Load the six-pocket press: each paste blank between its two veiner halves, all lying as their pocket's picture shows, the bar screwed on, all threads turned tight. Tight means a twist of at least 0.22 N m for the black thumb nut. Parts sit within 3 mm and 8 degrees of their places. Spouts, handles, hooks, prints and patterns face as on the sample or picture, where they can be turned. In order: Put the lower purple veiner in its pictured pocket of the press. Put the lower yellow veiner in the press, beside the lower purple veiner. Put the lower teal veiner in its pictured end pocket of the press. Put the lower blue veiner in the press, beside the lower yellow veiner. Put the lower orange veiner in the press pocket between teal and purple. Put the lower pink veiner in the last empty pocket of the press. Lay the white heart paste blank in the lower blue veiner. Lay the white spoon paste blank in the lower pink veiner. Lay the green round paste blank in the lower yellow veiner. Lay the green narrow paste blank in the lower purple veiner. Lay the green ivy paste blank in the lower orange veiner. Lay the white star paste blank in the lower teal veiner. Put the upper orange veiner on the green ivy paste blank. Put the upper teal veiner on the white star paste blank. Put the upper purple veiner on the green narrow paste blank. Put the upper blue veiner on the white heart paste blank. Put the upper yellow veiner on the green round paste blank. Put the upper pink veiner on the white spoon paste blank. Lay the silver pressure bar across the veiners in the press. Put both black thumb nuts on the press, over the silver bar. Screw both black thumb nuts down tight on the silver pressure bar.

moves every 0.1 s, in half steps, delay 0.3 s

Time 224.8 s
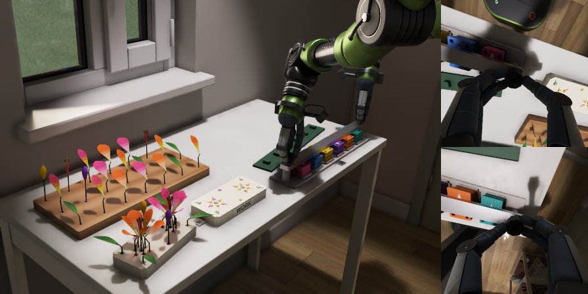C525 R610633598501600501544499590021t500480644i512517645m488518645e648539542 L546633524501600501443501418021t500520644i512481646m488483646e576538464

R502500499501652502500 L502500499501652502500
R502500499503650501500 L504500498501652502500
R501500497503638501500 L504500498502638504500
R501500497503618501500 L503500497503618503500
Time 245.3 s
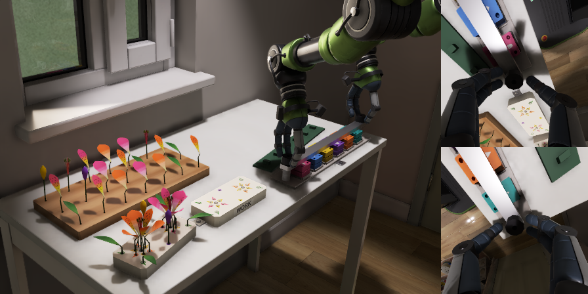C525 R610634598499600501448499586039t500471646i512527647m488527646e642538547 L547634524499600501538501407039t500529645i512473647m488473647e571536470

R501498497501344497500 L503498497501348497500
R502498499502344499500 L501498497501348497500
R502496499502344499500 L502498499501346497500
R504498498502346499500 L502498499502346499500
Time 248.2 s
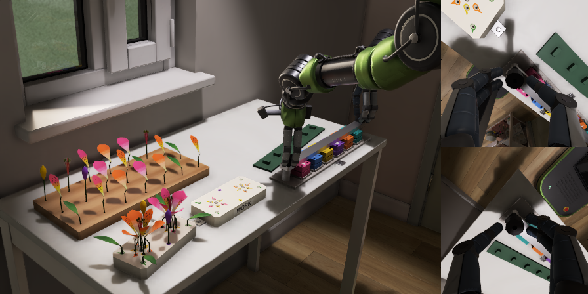C525 R610634598500600500515500401037t500472646i512526647m488526646e661539520 L546634524500600500503500600037t500528645i512473647m488474647e585540439

R504500498500554500500t500512496i500492498m500492498 L502500499500554500500t500493498i500505499m500505499
R503500497500590500500t500518492i500487495m500488496 L501500497498590501500t500483494i500512496m500512496
R503500497500620500500m500489496 L502500499500620500500t500475488i500519492m500518492
R503498497502642499500t500518493i500488496m500490497 L503498497500642500500t500479490i500514494m500514494
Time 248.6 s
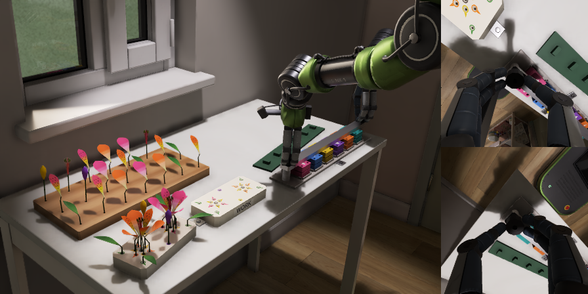C525 R610634598500600500510500400026t500478646i512521647m488521646e661539521 L546634524500600500507500600027t500523646i512479647m488479647e585540440

R503498497501652497500t500517494 L503498497502652499500t500480492i500513496m500513496
R502498495501656497500t500518493i500487495m500489496 L500496496501654497500t500480492i500514495m500514495
R502498495499656498500 L500496496499654498500t500478491i500516494m500516494
R500498496499656498500i500487496 L500498496499654498500m500516494
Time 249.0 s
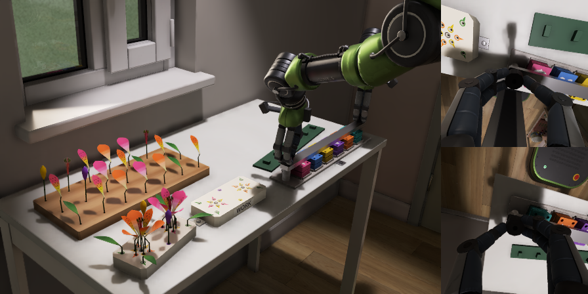C525 R610634598499600499455499411021t500480644i512519646m488518646e656540526 L546634524499600499559501580020t500520644i512483645m488483645e581540447

R500498496497654499500 L500498496497654499500
R500496496497654499500 L500496496497656499500t500479491
R500496496497654499500 L500496496497656499500
R500498496497654499500 L500496496497654499500t500480492i500515494m500515495
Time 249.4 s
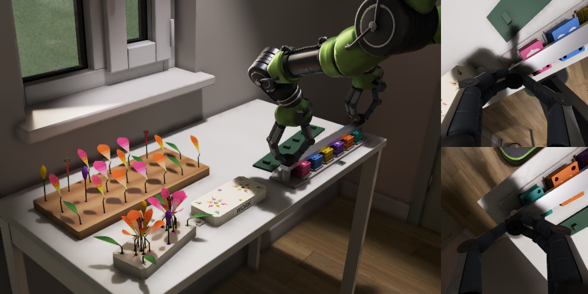C525 R611634598499600501403499475021t500480644i512519646m488518645e647540536 L546635524499600501600501509020t500520644i512483646m488483645e573539458

R498498496497654499500 L500498496497654499500
R499498498497654499500t500517494 L500498496497652499500
R499498498497656499500 L500498496498654501500
R499498498498656501500 L500498496498654501500
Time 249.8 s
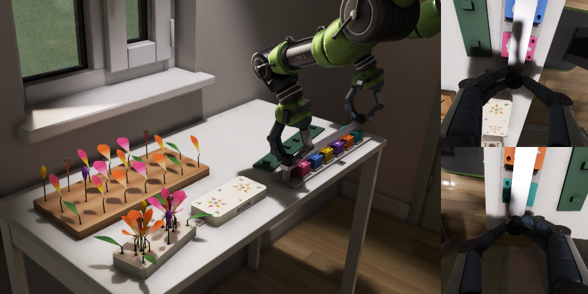C525 R611634598499600501417499556021t500480644i512519646m488518645e642538545 L546635524499600501572501431020t500520644i512483646m488483645e569537468

R499498498498656501500 L500498496498654501500t500481493i500515495m500515495
R499498498498654501500 L501498497498654501500t500482493
R499498498498654501500 L501498497498654501500
R499498498500654500500t500516494i500488496m500490497 L501498497499654503500i500514495m500514495
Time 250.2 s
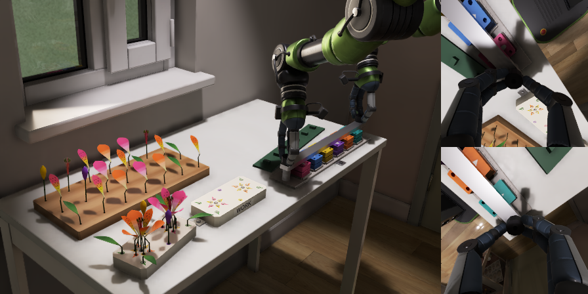C525 R610634598500600501487499599021t500480645i512519646m488518645e644538547 L546635524500600501497501400020t500520644i512482646m488482646e573537469

R501498497501656502500 L501498497501654502500t500483494
R501498497501656502500 L501498497501654502500
R502498499501654502500 L501498497501654502500i500513495m500513495
R502498499500652500500 L501498497501652502500t500483494
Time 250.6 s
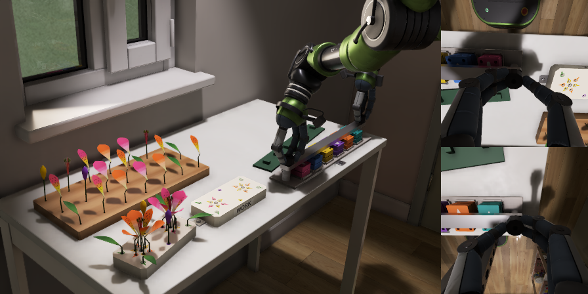C525 R610634598501600500566500575021t500480645i512518646m488518645e650539539 L546635524501600500423501436020t500520644i512482646m488482646e577539460

R502498499500648500500t500515495i500489496m500491497 L503498497503648501500t500484494i500512496m500512496
R503498497503630501500 L503498497503630501500
R503498497503610501500 L502498495504610500500
R503498497503594501500 L502498495504594500500
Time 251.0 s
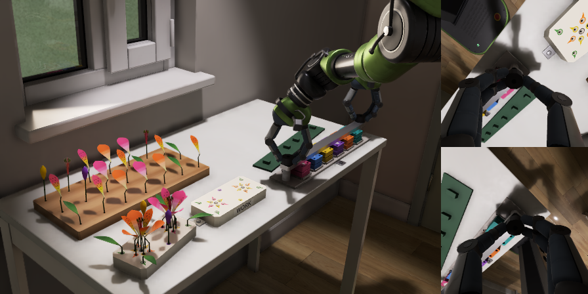C525 R610634598501600499600499500021t500480645i512518646m488518646e655540526 L546635524501600499401501515021t500520644i512483646m488482646e581540447

R503498497503578501500t500515495i500490497 L501498497504578500500t500484494i500510496m500511496
R501498497503552501500t500514495m500492497 L501498497504552500500
L501498497503528501500
R501498497502510499500
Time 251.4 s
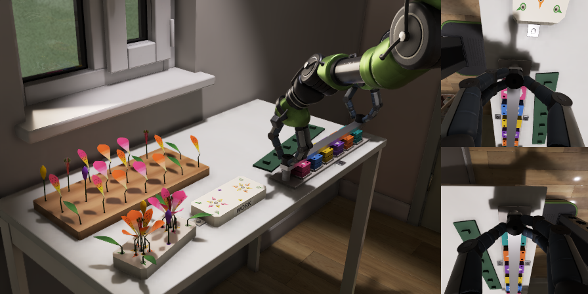C525 R610634598500600499578499438022t500480645i512518646m488518646e659539519 L546635524501600499431502573021t500521645i512483646m488483646e583540439

L501498497502502499500
hold
hold
hold
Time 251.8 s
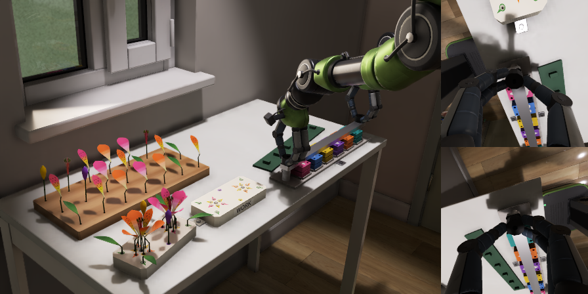C525 R610634598499600500562500422022t500480645i512519646m488518646e660539518 L546635524499600499450500587021t500521645i512483646m488483646e584540438

hold
Rt500512496i500491497m500493498 Lt500486495i500510497m500510497
R503498497500494500500t500505499i500496499m500497499 L501498497502492499500t500493498i500504499m500505499
R503498497499472498500t500499500i500501500m500501500 L502498495501470497500t500501500i500499500m500499500
R503498497499446498500t500498500i500502500m500502500 L502498495501444497500t500502500i500498500m500498500
R501498497500418500500t500498500i500503500m500503500 L501498497501418497500t500502500i500497500m500497500
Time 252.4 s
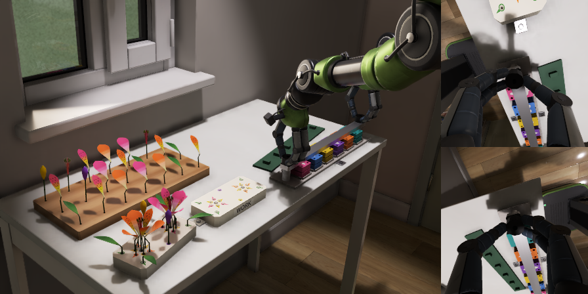C525 R610634598500600500562500421022t500480645i512519646m488518646e660539518 L546635524499600500450500587021t500521645i512483646m488483646e584540438

R499498498501400502500t500497499i500504500m500504500 L499498498500400500500t500503500i500496500m500496500
R497498499502384504500t500496499i500506500m500506500 L497498499501386502500t500504500i500493500m500493500
R497498499502370504500t500496500m500506501 L497498499501370502500t500505500
R498496501502356504500i500504500 L498498501501358502500i500495500
